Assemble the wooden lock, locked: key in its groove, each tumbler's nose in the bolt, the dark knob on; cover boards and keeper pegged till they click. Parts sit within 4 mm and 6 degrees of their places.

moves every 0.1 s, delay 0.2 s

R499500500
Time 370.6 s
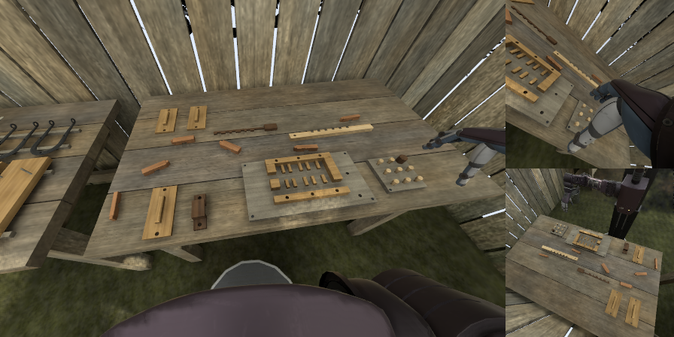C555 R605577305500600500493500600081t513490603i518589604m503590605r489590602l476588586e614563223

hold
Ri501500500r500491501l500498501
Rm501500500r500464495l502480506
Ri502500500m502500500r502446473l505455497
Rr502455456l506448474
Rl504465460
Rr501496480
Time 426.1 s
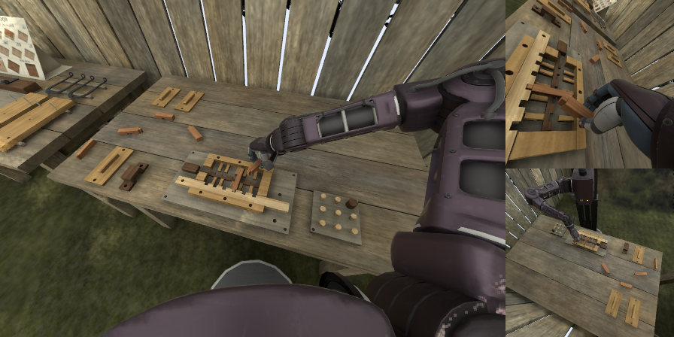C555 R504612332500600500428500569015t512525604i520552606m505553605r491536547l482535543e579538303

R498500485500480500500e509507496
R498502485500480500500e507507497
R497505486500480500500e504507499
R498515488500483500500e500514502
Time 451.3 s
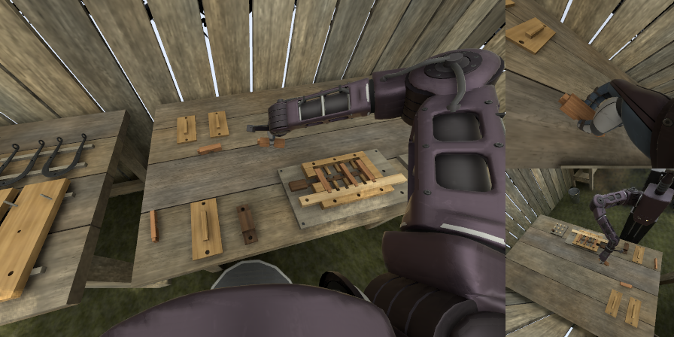C555 R518612356500600501507499600024t513521605i520558605m505558605r492534549l482534544e570537307

R521500489500480500500e533505479
R521500489500480500500e533508477
R521500489500479500500e531508476
R521499489500479500500e530511475
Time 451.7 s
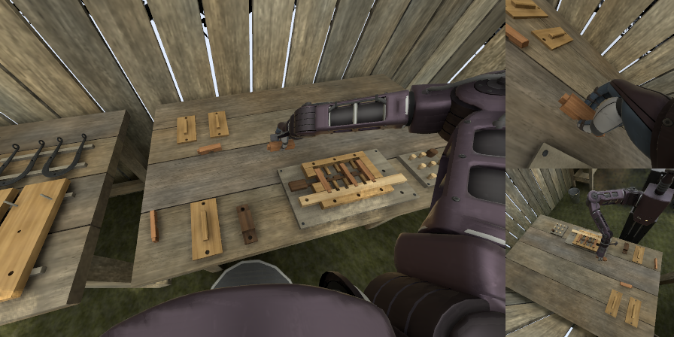C555 R526612352500600501479499598024t513521605i520558605m505558605r492535548l482535543e584540300

R521499490500480500500e527508475
R521499489500480500500e524510476
R521500489500479500500e519505478
R521500489500479500500e518507478
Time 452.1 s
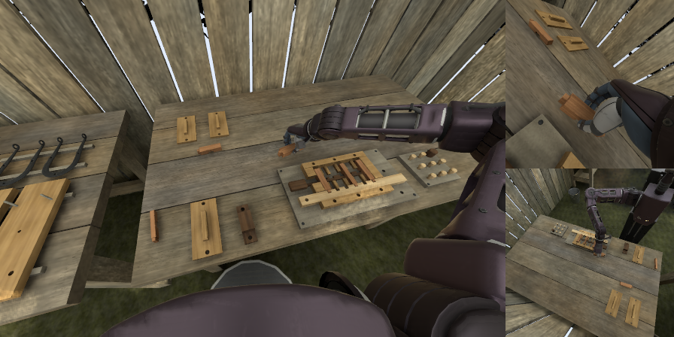C555 R535612348499600501453498588024t512521605i520558605m505558605r492535548l482535543e595544291

R521500490501479500500e516509480
R521499490501479500500e514508481
R520499489501479500500
R520499489500479500500t501510497r500501499l500501499
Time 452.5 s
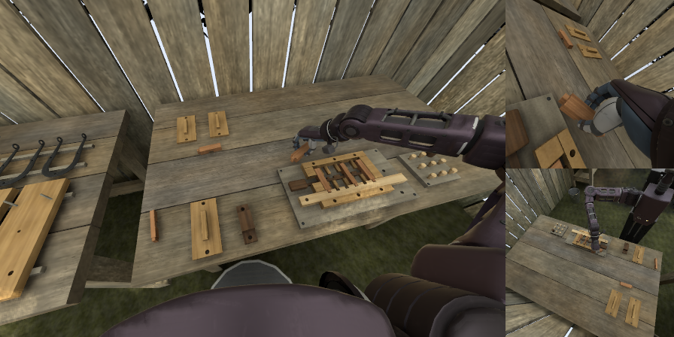C555 R543612345498600502431498572024t512521605i520558605m505558605r492535548l482535543e602547282

R520499489500479500500
R521500489500479500500
R520500489500479500500
R520499489500479500500
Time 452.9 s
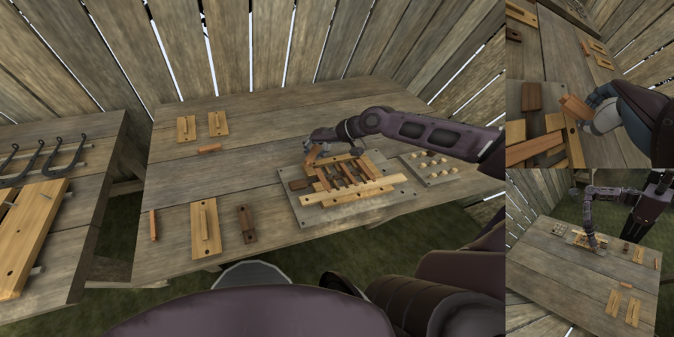C555 R552611341497600501414497550024t513521604i520558605m505558605r492535547l482535542e606549276

R520500489500479500500
R521500489500479500500
R521500489500479500500
R521499490500479500500
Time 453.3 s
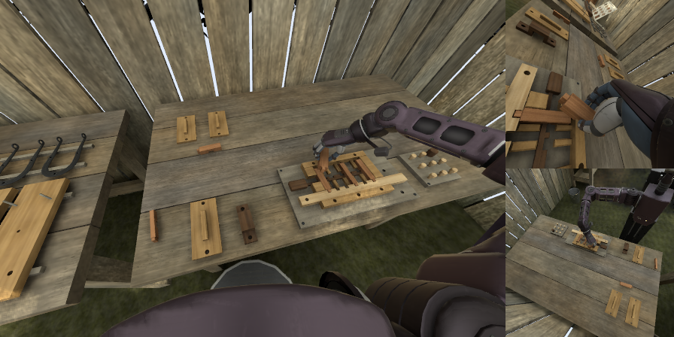C555 R560611336496600501403496524024t513521604i520558605m505558605r492536547l482535542e608552274

R521500490500479500500
R521502490500479500500e498497506
R519506490500480500500e497498506
R515514492500484499500e496501507
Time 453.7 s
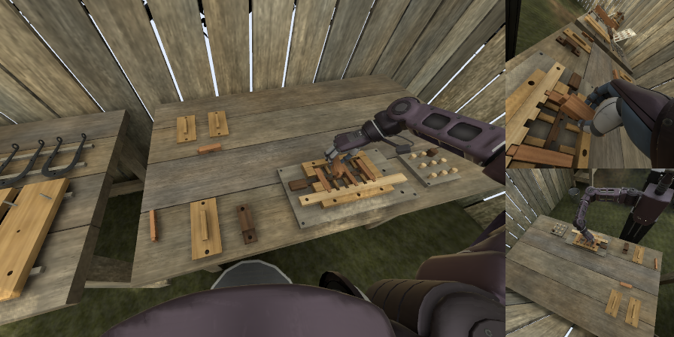C555 R569611332496600500400496496024t513521604i520558605m505558605r492536547l482535542e608553274

R510523494500490499500e496507508
R504517497500495499500
R501508499
hold
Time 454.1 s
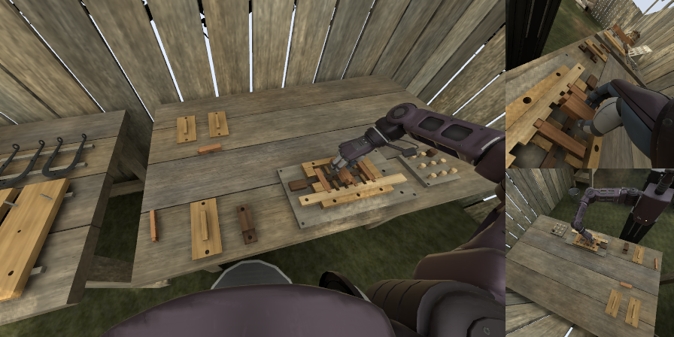C555 R575618330496600499403496477024t513521604i520558605m505558605r492536547l482535542e606554276

hold
hold
R499505499
R500510499500499499500
R502510500500499497500
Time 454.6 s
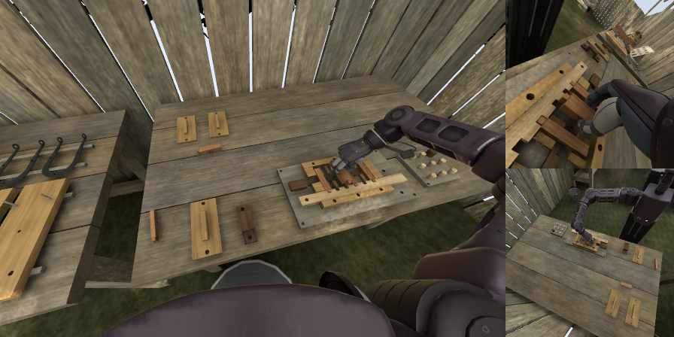C555 R575619330497600499403496476024t513521604i520558605m505558605r492536547l482535542e606555277

R503505501501500495500
R500505498503500491500
R497506496503500489500
R495505496502500494500
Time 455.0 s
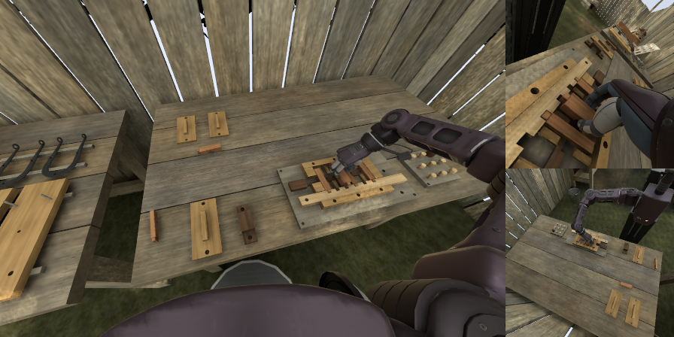C555 R576623330501600500403501476024t513522604i520558605m505558605r492536547l482535542e605555278

R496503498500500501500
R499502499498500506500
R502501499498500507500
R502500500499500505500
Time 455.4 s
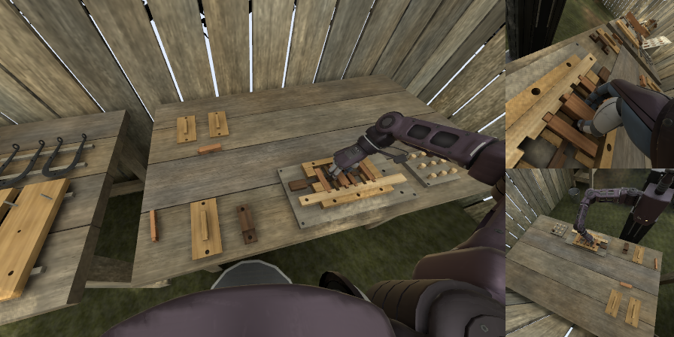C555 R575625329507600501403507475024t513521604i520558605m505558605r492536547l482535542e606555277

hold
hold
hold
Rt501505499i500498499m500498499
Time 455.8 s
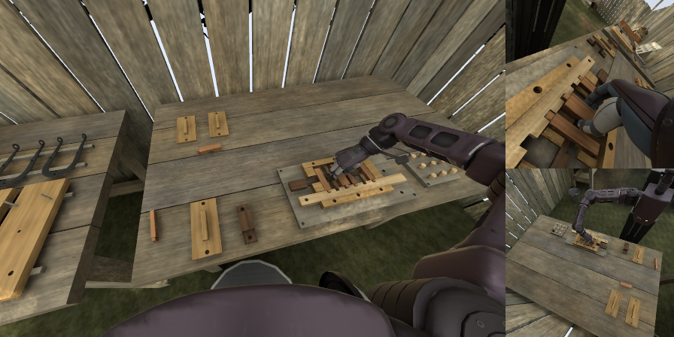C555 R576625329501600500403501475024t513521604i520558605m505558605r492536547l482535542e606556278

Rt501500500i500500501m500499500
Rt500498500i500502500m500502500
Rt500496500i500504500m500504500
hold
Ri500502500
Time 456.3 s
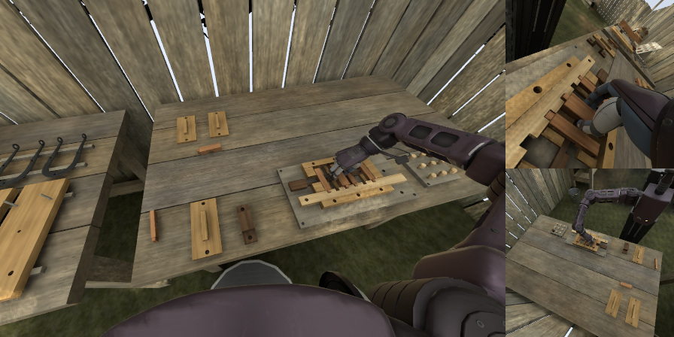C555 R576625329501600500403501475026t513520604i520559606m505559605r492536547l482535542e606556278

R499500499
hold
R496493498t499498500
R489480496
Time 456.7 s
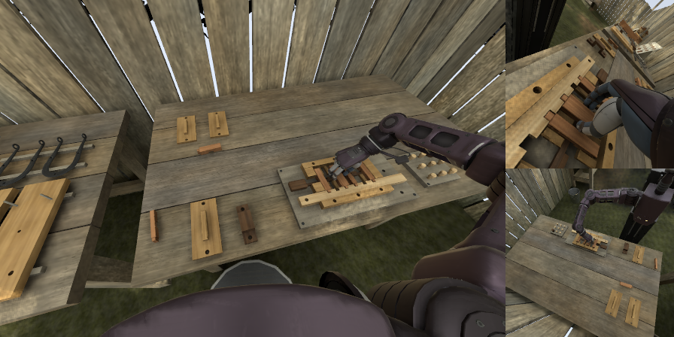C555 R576625329501600500403501475031t513518604i520562605m505562605r492536547l482535542e606556278

R475474493t500503500i500498500m500498500r500498509l501497508
R457479488500499500500t501511499i499495499m500495499r500498507l501498506
R445490485t500504500i500497500m500498500r500499507l500498506e498494505
R440496484500498501500t501511498i499494499m500494499r500501501l500500501e495495510
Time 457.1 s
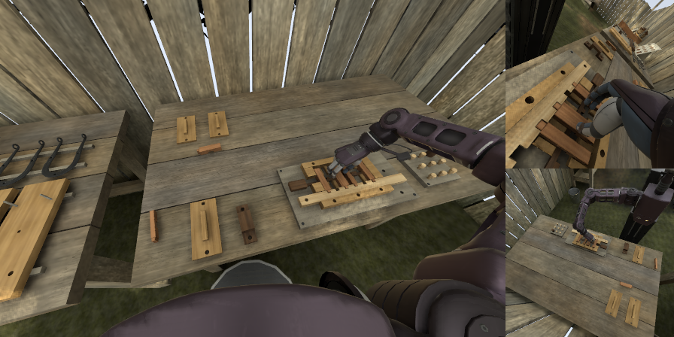C555 R571619328501600500403501475032t513517604i520562605m505562605r492535548l482535544e607554276

R439499484t499495501i500502501m500501501r500500502l500500502e492496515
R439500483500499501500i500502500e488498518
R438500483500499500500l500500501e484498523
R439500483500498500500e481498526
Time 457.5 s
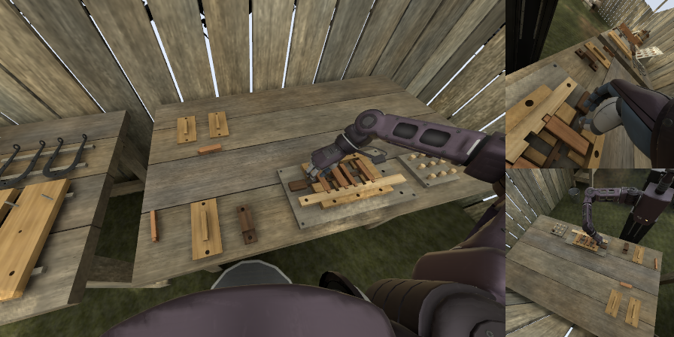C555 R550617322501600500404501473018t513526603i519557605m505557605r492534554l482533549e605553279

R439500484e475495530
R439499484500499501500e472493531
R440499484500499501500e467493532
R439499483500498501500
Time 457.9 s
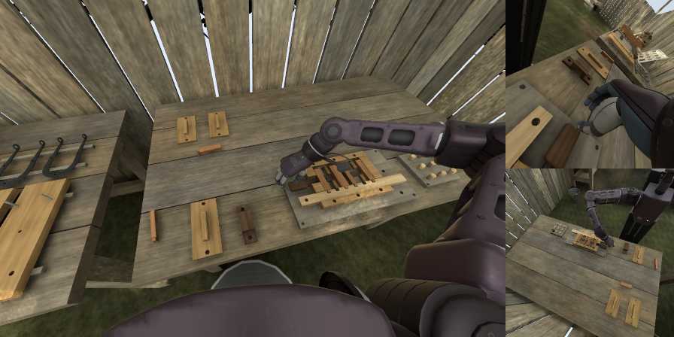C555 R526617316501600500404501471028t512519605i520560605m505560606r492534556l482533550e597551289

R440500483
R439500483500499501500e450492531
R440500483500499501500
R439500483
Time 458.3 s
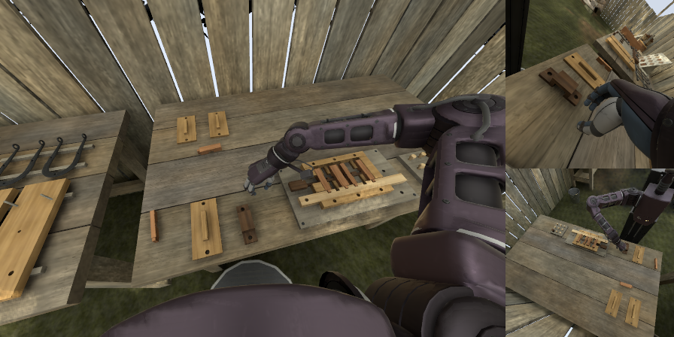C555 R502617310501600500405501470028t512519605i520560605m505560606r492534556l482533550e582548303

R439500484500499500500
R439500484500498500500e438494515
R439499484
R440499483501499501500
